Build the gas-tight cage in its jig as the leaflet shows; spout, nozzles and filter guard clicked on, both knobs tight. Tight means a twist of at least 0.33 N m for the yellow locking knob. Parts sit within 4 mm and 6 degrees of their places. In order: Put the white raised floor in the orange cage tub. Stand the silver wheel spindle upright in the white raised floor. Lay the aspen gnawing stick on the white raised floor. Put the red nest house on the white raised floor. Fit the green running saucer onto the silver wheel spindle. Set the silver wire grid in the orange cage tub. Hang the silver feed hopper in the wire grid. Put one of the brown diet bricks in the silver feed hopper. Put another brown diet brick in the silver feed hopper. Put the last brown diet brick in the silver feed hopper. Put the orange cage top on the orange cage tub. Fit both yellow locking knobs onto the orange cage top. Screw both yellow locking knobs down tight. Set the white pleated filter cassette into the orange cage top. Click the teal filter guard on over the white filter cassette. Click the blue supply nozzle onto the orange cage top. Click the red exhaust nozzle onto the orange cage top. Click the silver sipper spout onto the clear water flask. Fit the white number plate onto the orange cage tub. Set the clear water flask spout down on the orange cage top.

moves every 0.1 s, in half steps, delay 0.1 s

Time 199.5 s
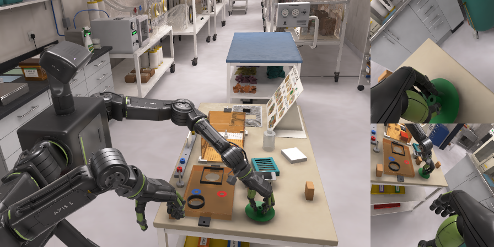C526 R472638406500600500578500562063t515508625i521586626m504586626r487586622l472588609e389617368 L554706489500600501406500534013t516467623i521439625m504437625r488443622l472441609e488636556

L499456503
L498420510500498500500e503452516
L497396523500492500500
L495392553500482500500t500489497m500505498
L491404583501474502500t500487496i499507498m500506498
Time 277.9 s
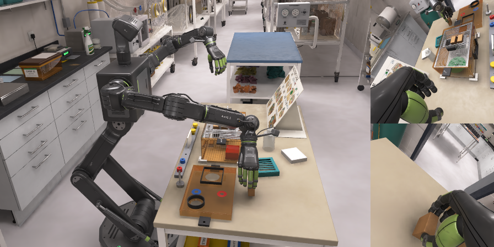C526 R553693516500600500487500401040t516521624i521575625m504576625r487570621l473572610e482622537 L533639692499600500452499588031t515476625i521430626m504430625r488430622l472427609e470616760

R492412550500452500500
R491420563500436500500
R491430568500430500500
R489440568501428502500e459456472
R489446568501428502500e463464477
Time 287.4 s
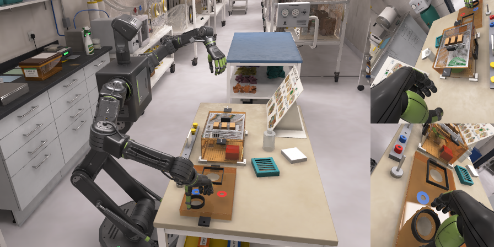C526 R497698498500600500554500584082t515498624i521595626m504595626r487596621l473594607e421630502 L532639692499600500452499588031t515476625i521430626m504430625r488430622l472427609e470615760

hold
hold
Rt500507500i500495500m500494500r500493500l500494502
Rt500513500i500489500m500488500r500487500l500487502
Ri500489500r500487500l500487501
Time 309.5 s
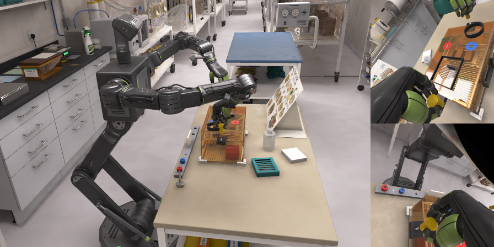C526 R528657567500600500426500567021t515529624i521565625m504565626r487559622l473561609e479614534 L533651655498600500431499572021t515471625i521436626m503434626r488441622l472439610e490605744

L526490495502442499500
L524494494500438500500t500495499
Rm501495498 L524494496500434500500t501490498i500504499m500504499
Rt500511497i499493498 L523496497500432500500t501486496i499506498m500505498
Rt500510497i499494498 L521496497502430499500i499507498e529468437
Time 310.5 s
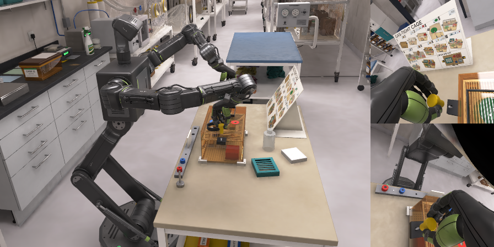C526 R528657567500600500426500567021t515529625i521565625m504565626r487559622l473561609e479614534 L547650654498600500413499451020t515471624i521436625m504434625r488441622l472439610e504589712

Rt501513496 L502512505502426499500e521502434
Rt500510497i499493498m501495498 L500516504500426500500e514494433
Rt500508498i500494498m501496498 L498520505500426500500e509494437
Rt500507498i500495498 L495524504502436499500e506498445
Rt500509498 L494528505502456499500t500489497i500506499e507504462
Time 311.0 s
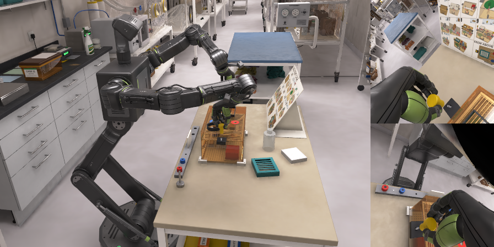C526 R528658567500600500426500567021t515529624i521565625m504565626r487559622l473561609e479614534 L548654655498600500464500407020t515471624i521436625m504434625r488441622l472439610e507588696

Rt500512497i500494499 L495524504500476500500e506508480
Rt501517495i499492498m500495498 L497512503500490500500
Rt501519495i499490498m500494498 L497502503500498500500t500490497
Rt501517495i499490497 Lt500494499i499503499m500504499
Rt501515495 Lt500495499
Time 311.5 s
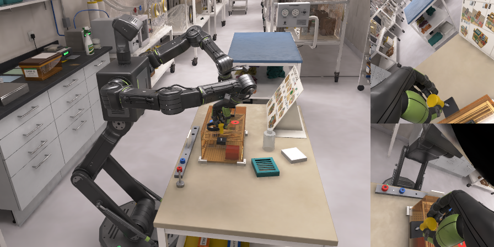C526 R528658567500600500426500567020t515530624i521565625m504565626r487559622l473561609e479614534 L547659655499600501480500402021t515471624i522436626m504434625r488441622l472439610e508589693

Rt501513496i500491497m501494498
Rt500511497i500492498 Lm501503499
Ri500493498 L499498503i500502500
Rt500513497i499492498 Lt500495499
hold
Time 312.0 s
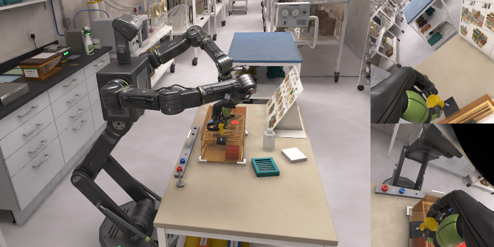C526 R528658567500600500426500567021t515529624i521565625m504565626r487559622l473561609e479614534 L547658655499600501480500402021t515472625i521436626m504434626r488441622l472439610e508589693

hold
R496506502500498500500 L499508503t500496499i500502499
R496516502t501511497i500493498m500495498 L500516504502500499500
R498520501501500502500t501510497i500494498 L500520504504498498500
R499520503501500502500t501509498m500496499 L499520503t500495499
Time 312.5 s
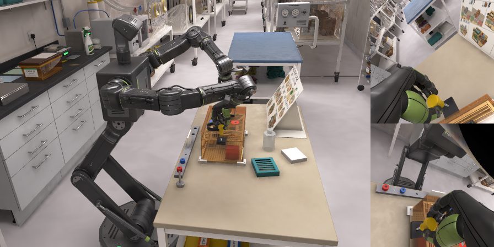C526 R528659567500600500425500567021t515529625i521565625m504565626r487559622l473561609e479615534 L547660656499600501480501402022t515472625i521436626m504434626r488441622l472439610e508590693

R497516503i499495499 L498516501t500493498
R496510502500500500500t501513497i499493499m500495499 L496510502500502500500t501492498i500503500
R496504500500508500500t501514496i499493498m500495498 L496506502499508498500i500503499
R496504502500516500500t501512497 L498504501499516498500t500492498i499504499m500504498
R496506502500522500500t500509497i500494498m501496498 L498504501500522500500
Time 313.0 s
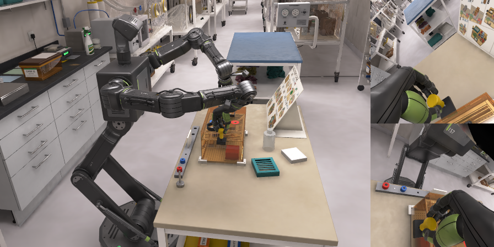C526 R528664567499600501427499568021t515529625i521565626m504565626r487559622l473561609e479618533 L547665656500600502478502402021t515471624i522436626m504434626r488441622l472439610e509592693

R496506502500526500500t500508498i500495499 L498506501500526500500
R498506501502528499500i500494499 L498506501500528500500t500491498i500504499
R498504501502526499500t500512497i500493498m500495499 L498506501500526500500t501490498i500505499
R496502502500516500500t501514496i499492497 L496502502500516500500m500505499
Rm500494498 Lt501490497
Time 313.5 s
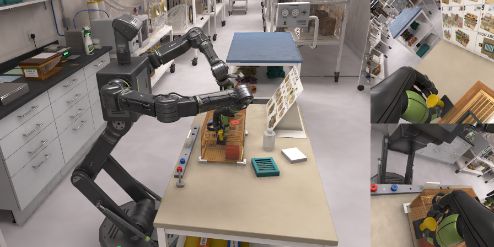C526 R528666567499600501444498583021t515529624i521565626m504566626r487559622l473561609e475620528 L547667656500600502456502410021t515471624i521436626m504434625r488441622l472439610e509592697

Rt502513497i499493498 L499500503t500490497
Lt499491498m501504499
Rt502514496i500491498 Lt499492498i500503499m501503499
hold
R498498501500522500500e487494486 L498500501500522500500e494492511
R496500502500560500500t502512497i499493498 L498500501499564498500t499491498i499504499
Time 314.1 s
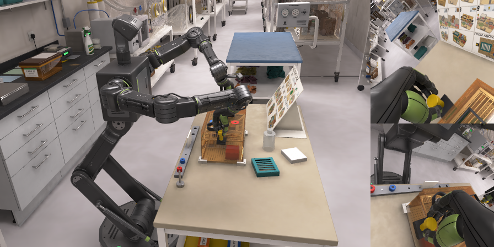C526 R528666567499600501446498584021t514529624i521565625m504565626r487559622l473561609e474620528 L547667656500600502454502411021t516471624i522436626m504435625r488441622l472439610e509592697

R496500502499586498500 L497500503499592498500t499490497m500504498
R496500502500596500500t502511497e427494440 L497498503500602500500t499489497i500505499e474496588
R497500503500598500500 L497500503500604500500t498489497
R499500503500598500500 L497500503498604501500t497488497e465516599
R498500501500592500500 L498498505498600501500e466538601
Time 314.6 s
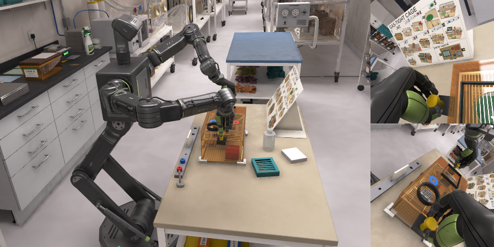C526 R528666568500600501516499599021t515529624i521565625m504566626r487559622l473561609e458617514 L547667655501600501405501469020t517471624i521437626m504435625r488441622l472439610e503590715

R498498501500586500500t502513497i500492498e451468478 L500498504499594498500t496488497
R498500501500582500500 L500500504499588498500t496489497
R498500501499574498500t502514497i499491498m500493498e476464495 L501500506499578498500
R498500501499568498500 L502500505497572499500
R498500501500564500500t502512497i499492498 L502498504497570499500t495490497i499504499
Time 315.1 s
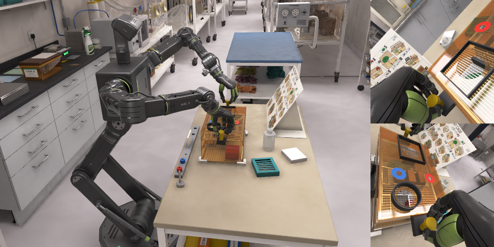C526 R527666568501600501584499554021t515530624i521566626m504566626r487559622l473561609e447608510 L546667655500600500417500556020t517471624i522437626m504435625r488441622l472439610e495599737

R500500500500564500500t502509497i500493498m501495498e510468513 L503498503497568499500e501552522
R500500500500564500500t501506498i500494498 L503498503499568498500
R500500500500564500500t500503499i499496499m501497499 L503500503499568498500m501503499
R500500500500568500500t500506499i499495499m500496499 L503498503498574501500
R497500499500574500500t501511497i499493498m500495498e547476536 L503498503498580501500
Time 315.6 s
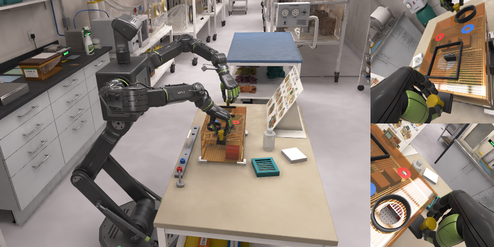C526 R528666568501600501600499497022t516529624i521566625m504565626r487559622l473561609e452602514 L546667656499600499466501594020t517471624i521437626m504435625r488441622l472439610e497611738

R499500498501582502500t501515496i499491497m500494498 L503500501497588499500
R499500498499590503500t501514496 L503498501499596498500
R499500498498594501500t500513496e569480568 L502498499500602500500
R499498498498596501500t500514496 L504498498498604501500t494489497i500506498m500505499
R498498496500596500500t501515496i500491498m500494498 L503498497498604501500e545506399
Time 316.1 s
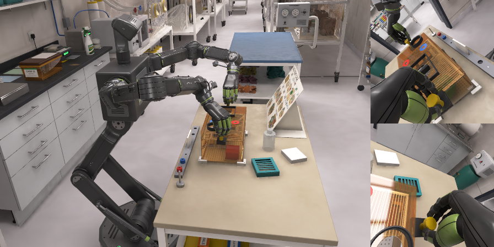C526 R528666568501600500567499426021t516529624i521565625m504565625r487559622l473561609e469597529 L546667657498600499550502587020t517470624i521436626m504434625r488441622l472439610e509618722

R498498496500596500500t501516495i500490497 L500498496499604498500i500507498
R497498497498574501500t501508498i500495499m500497499e540504550 L499498494500582500500t497495499i499503499m500503499
R497498497498536501500t501500500i499500500m501500500 L499498494501540502500t501500500i499500500m500500499
Rt500498500i499503500m500502500r500502500l500502500 Lt501502500i500497500m500498500r500498500l500498500
Rt500496500i499505500m500504500r500505500l500505500 Lt500504500i500496500m500496500r500495500l500495500
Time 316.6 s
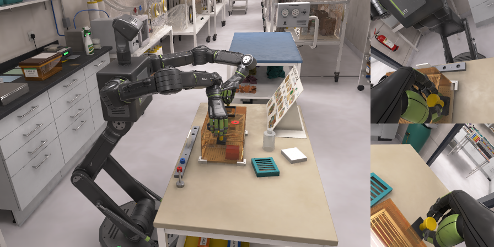C526 R529666568500600499513499401023t515528625i521565625m504565626r487559622l473561609e477597539 L547667657497600500592503539022t518470624i521435626m504433625r488441622l472439610e514618706

Rt500493500i500508500m500508500r500510500l500510500 Lt498508500i500491500m500492500r500487500l499487500
Rt500493500r500510500l500511500 Lt497509500m500495500r500487500l500487500
Rt500496500i501503500m500504500r500509500l500509500 Lt497506500i500496500
Lt499502500
hold
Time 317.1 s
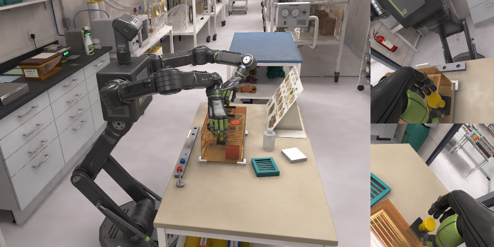C526 R528666568500600499513499401038t515520625i521573625m504573626r487572622l473574609e477597538 L547667656497600500592503539038t515480624i521426626m504427625r488427622l472425610e514618706

Lt500499500
R498498501502480499500 L496498500501478497500
R498500501504446500500 L496498500503438497500e484494557
R496498500504420500500 L496496500503408497500
R496496500503410501500e447500440 L496496500503396497500e461490594
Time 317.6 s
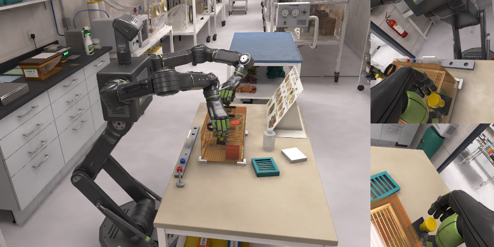C526 R529666568500600501539501408038t515520625i521573625m504573626r487573622l473575609e474597535 L547667656498600501577500564037t515479624i522427626m504427625r488426622l472425610e512618712

R496496500503410503500 L495496498503396497500
R497498499503412503500 L497496497503396497500
R499498498503416503500e446518447 L498498496502400499500e458472558
R499498498503420503500 L498498496502406499500
R498498501503424503500 L499496498502412499500e471452524
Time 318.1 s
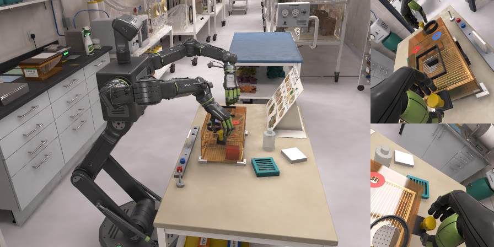C526 R528666568495600501596505472038t515520625i521573625m504573626r487573622l473575609e457600517 L546668656498600505484495599037t515479624i522427626m504427625r488426622l472425610e500611735

R497498499501430502500 L499496498503418501500
R497498499501432502500 L500496500503422501500
R498498501502434504500 L499498498503424501500
R500498500499434503500e492514492 L499498498503422503500e506480484
R500496500499430503500 L500498500502420504500e516506482
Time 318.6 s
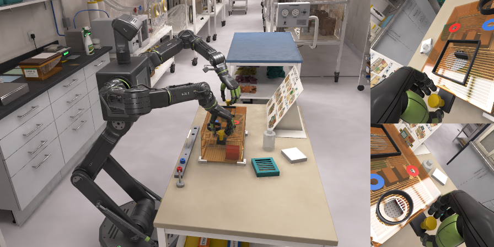C526 R528666568493600498593508535038t515520625i521573625m504573626r487573622l473575609e451605512 L546667655493600505422492563037t515479624i522427626m504427625r488426622l472425610e497601735

R497498499499426503500 L503498501502412504500
R496498500499420503500 L503498501502406504500
R496498500496414502500 L501496502502402504500
R496498502496410502500 L500496500502398504500
R496498502496410502500e547516527 L499498503500396504500
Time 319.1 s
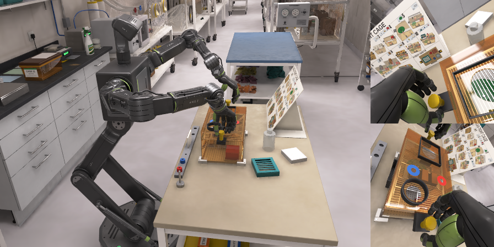C526 R528666568494599491551511585038t515520625i521573625m504573626r487573622l473575609e454611513 L547667656489599499401489490037t515479624i522427626m504427625r488426622l472425610e502599726

R496498502496410502500 L500498504500396504500
R496498502496410500500 L498498505498396505500e524494430
R496498502496410500500e552506543 L495498504498396505500e518490433
R497498499497410497500 L494498505497396503500
R497496499497410497500 L495498504496396502500e515504450
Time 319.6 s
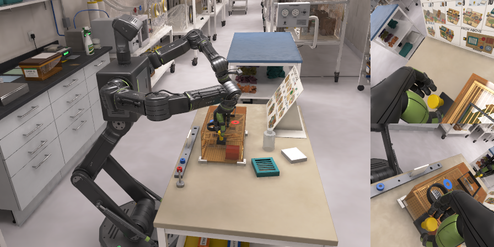C526 R528666568504599487471514595038t515520625i521573625m504573626r487573622l473575609e467614521 L548667656492599488452485413037t515479624i522427626m504427625r488426622l472425610e508596708

R496498500495410498500 L495500504496396502500
R498498501497412497500e537494543 L494498505496398502500e508502464
R498498501497438497500 L495498502498430501500e501494473
R498496501497474499500 L498496501499470498500
R496498500
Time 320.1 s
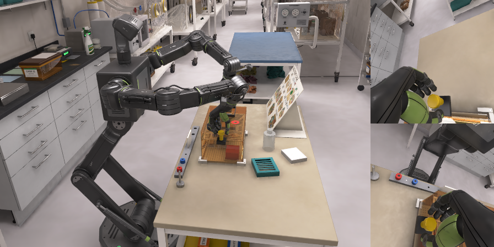C526 R528665567515598491417517554038t515520625i521573625m504573626r487573622l473575609e476614531 L547667657504599484529483406037t515479624i522427626m504427625r488426622l472425610e510596699

R497498499500500500500
L498498501
Rt500504500i500498500m500497500r500497500l500498500 Lt500498500i499504500m500502500r500503500l500502500
Rt500506500i500490500m500494500r500494500l500496500 Lt500495500i499506500m500505500r500506500l500510500
Ri500495500l500496500 Li500506500
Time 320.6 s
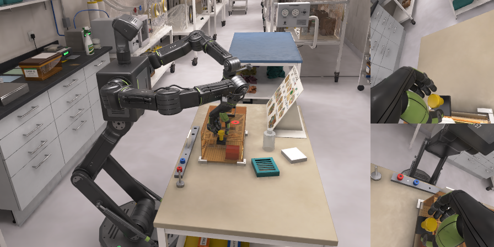C526 R528665567514599491417517553032t516523625i521570625m504571626r487570622l473573609e477614531 L547667656505599484530483406033t515477624i521430626m504429625r488429622l472427610e510596699

Rt499505500i500495500m500494500r500494500l500495500 Lt500496500i500507500m500505500r500506500l501505500
R496498502t499505500i500499500m500495500l500495500 Lt500496500m500505500r500505500l501502500
Rt500501500m500499500r500494500l500492500 Lt500496500m500505500
Rt501510497i499494498m500497498 Lt500499500i500503499m500501500r500505500l500503500
Rt502521493i499489497m500494497 Lt501488497i500509497m500502499r500505500l500505500
